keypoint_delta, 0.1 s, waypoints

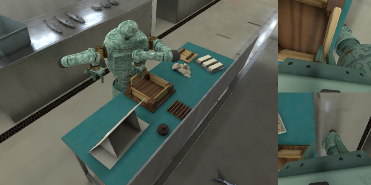R -309 961 1078, 0 100 0, -90 1 44, 60. L -2 1040 1225, 4 100 0, -76 3 65, 12. Base. Camera 1162, 0 71 70, 100 0 0

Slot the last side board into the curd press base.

R500500501500499499500500498 L500506500507499492489500507
